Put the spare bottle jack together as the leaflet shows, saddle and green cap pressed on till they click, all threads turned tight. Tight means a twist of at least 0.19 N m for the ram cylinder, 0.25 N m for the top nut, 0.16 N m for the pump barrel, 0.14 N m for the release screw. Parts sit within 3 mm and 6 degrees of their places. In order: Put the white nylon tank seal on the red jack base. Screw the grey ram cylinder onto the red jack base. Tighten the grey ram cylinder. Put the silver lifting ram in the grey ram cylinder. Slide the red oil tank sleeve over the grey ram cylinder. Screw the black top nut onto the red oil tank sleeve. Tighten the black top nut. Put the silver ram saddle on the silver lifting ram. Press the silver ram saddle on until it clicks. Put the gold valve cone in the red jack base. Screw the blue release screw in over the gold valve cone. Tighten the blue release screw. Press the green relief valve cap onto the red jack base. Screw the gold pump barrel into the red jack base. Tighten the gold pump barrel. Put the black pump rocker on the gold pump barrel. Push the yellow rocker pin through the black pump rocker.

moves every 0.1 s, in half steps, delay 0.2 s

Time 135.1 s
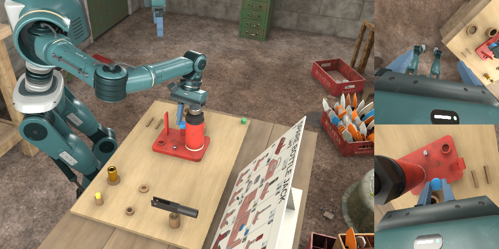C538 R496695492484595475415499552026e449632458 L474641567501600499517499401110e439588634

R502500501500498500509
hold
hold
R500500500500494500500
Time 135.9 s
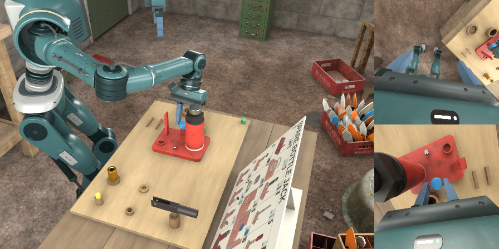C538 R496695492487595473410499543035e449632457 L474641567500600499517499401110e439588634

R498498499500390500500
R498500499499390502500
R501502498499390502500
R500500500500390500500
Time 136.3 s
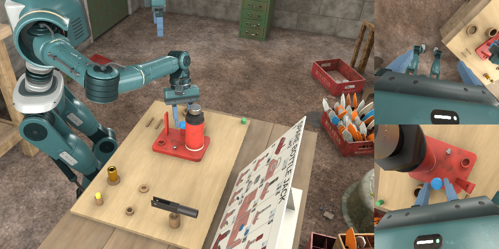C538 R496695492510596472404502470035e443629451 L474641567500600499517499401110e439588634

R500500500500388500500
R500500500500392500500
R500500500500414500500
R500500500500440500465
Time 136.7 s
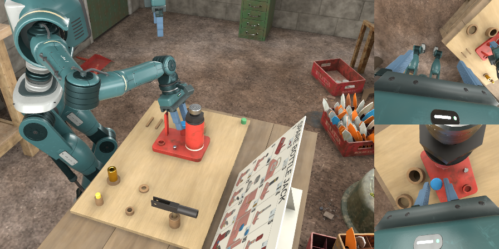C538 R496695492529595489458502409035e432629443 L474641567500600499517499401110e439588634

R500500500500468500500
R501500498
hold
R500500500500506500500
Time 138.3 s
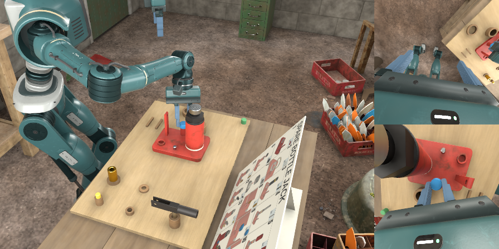C538 R496695492498595470400500507026e447630455 L474641567501600499517499401110e439588634

R502500501501532498500
R502500501500510500510
R502500501501500498509
hold
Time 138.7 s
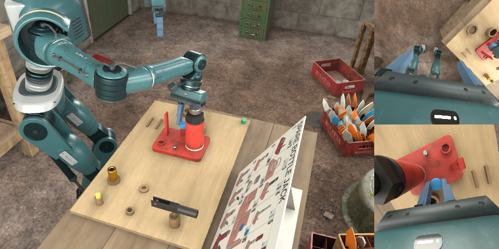C538 R496695492484595475415499552026e449632458 L474641567500600499517499401110e439588634

hold
R500500500500494500500
R500502500500466500500
R498502499500434500500
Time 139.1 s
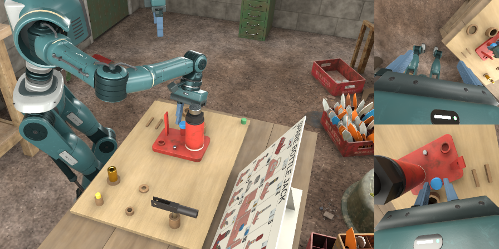C538 R496695492484596475415500552035e449632458 L474641567500600499517499401110e439588634

R499500497500408500500
R500498500500396500500e476484474
R500500500500392500500
R500500500500390500500
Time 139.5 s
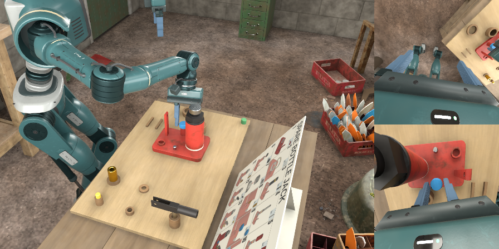C538 R496695492498596471401501510035e447631455 L474641567500600499517499401110e439588634

R500500500499390502500
R500500500500390500500
R500500500500390500500
R500500500500392500500
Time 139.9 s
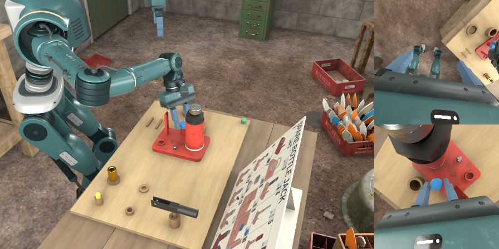C538 R496695492521595479425502434035e438629447 L474641567500600499517499401110e439588634

R500500500500412500500
R501500498498438499465
R500500500498470499500
R500500500500490500500
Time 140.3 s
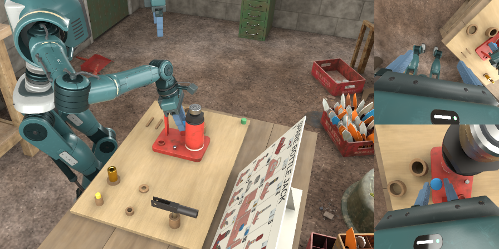C538 R496695492532595500490503400035e427629440 L474641567500600499517499401110e439588634

hold
R500500500500506500500
R500500500500534500500e516496508
R500500500502566501500
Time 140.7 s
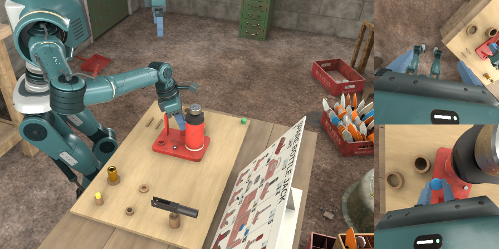C538 R496694492533594503505502400026e425629439 L474641567500600499517499401110e439588634

R500500500502590501500
R500500500502606501500
R500500500502610501500e556502538
R500500500502612501500
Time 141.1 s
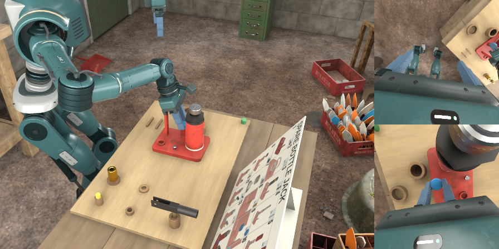C538 R496695492531595493471502404026e431629443 L474641567500600499517499401110e439588634

R500500500500610500500
R500500500501610498500
R500500500501610498500e536504535
R500500500500606500500
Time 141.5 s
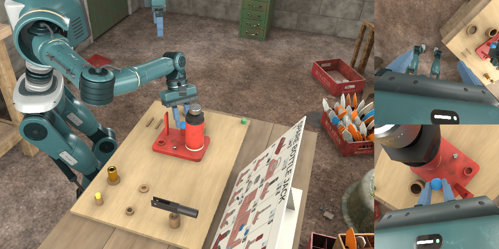C538 R496695492511595472406501465026e443630451 L474641567500600499517499401110e439588634

R502500501501586498500
R502500501501560498500
R502500501500530500500
hold
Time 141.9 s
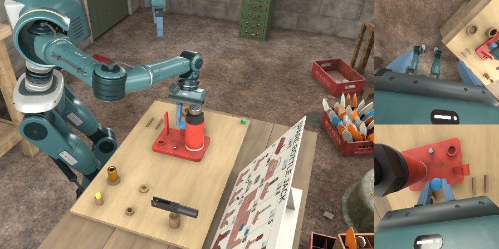C538 R496695492488596473408499540026e448631457 L474641567500600499517499401110e439587634

R502500501501500498500
hold
hold
R502500501500500500510
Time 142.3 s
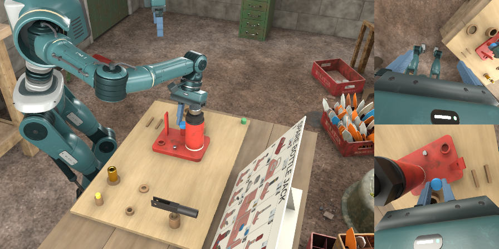C538 R496695492484596475415499552026e449632458 L474641567500600499517499401110e439587634

R502500501500500500509
hold
hold
R500500500501494498500
R500502500501466498500
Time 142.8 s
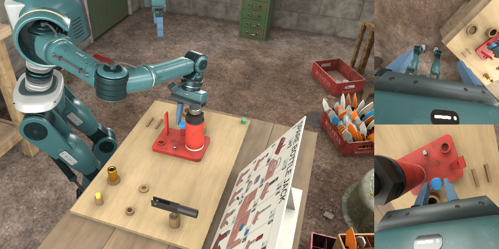C538 R496695492483595475415499552035e449632458 L474641567500600499517499401110e439587634

R498502499498434499500
R498500499498408499500
R500498500500394500500
R501500498500392500500
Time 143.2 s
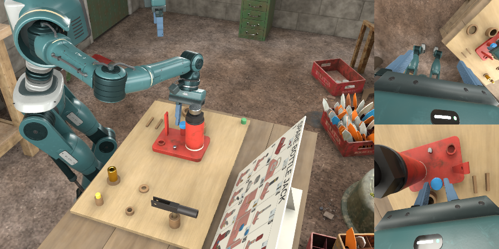C538 R496696492491596472405500530035e448631456 L474641567500600499517499401110e439588634

R501500498500390500500e460484463
R500500500500388500500
R499500502499390502500
R500500500499390502500
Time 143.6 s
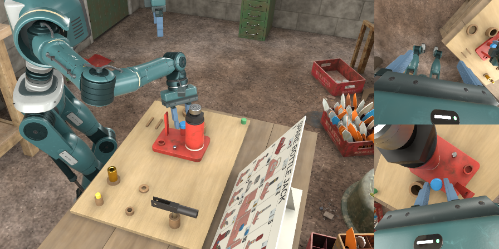C538 R496695492516595475413502451035e441629449 L474641567500600499517499401110e439588634

R501500498500392500500
R500500500500414500500
R500500500500440500465
R500500500500468500500
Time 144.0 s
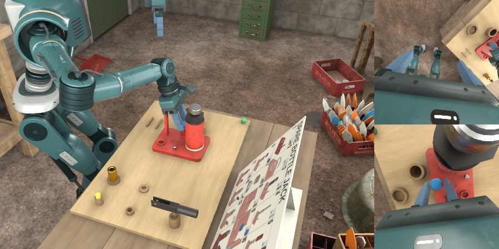C538 R496695492531595495476503403035e429628441 L474641567500600499517499401110e439588634

hold
hold
R500500500498506499500
R500500500500534500500
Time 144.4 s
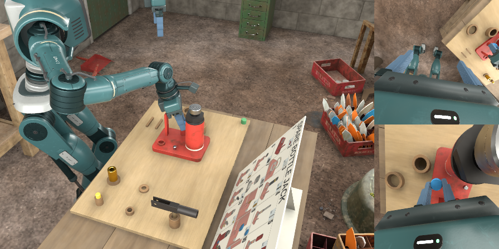C538 R496695492532595504504503400026e426628439 L474641567500600499517499401110e439588634

R500500500500566500500
R500500500500590500500
R500500500502604501500e554498533
R500500500502610501500
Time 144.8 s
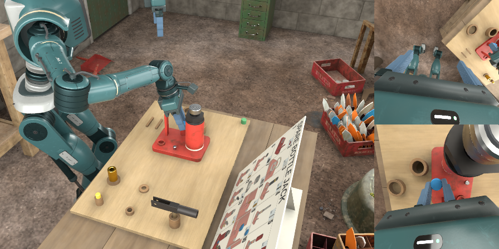C538 R496695492532595495479502402026e429629441 L474641567500600499517499401110e439588634

R500500500500610500500
R500500500500610500500
R500500500500612500500
R500500500500610500500e533504532
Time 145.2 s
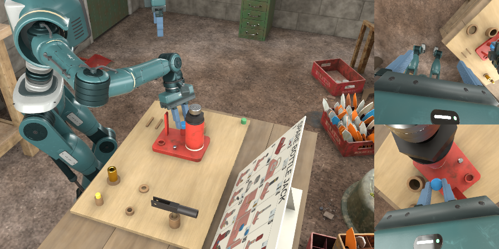C538 R496695492517595475416501446026e440629449 L474641567501600499517499401110e439588634

R501500503500606500500
R501500503500586500500
R502500501501560498500
R502500501501532498500
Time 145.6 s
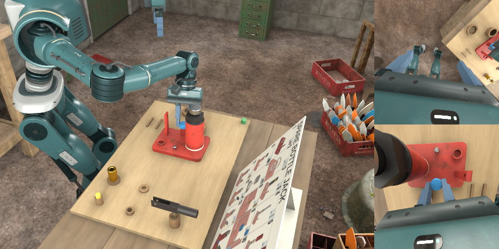C538 R496695492495595471401500517026e448631456 L474641567501600499517499401110e439588634

R502500501500510500510
R502500501501500498509
hold
R500500500500500500500
